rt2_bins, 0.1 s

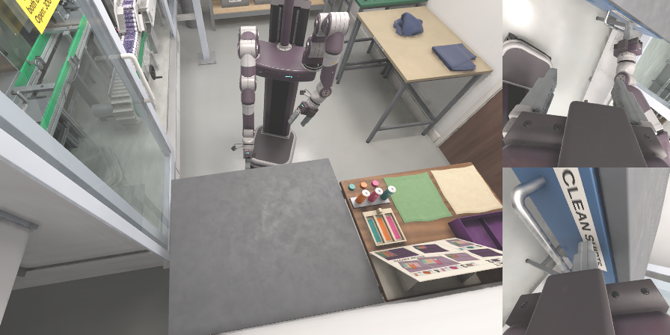R 638 -48 80, 80 18 -57, 56 12 82, 0. L 401 172 305, 29 -42 -86, 48 -72 51, 85. Base. Camera 1328 173 1302, -50 -14 -85, -26 97 -1

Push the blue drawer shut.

0 129 128 128 128 128 128 255 128 128 128 128 128 128 24 128 128 128
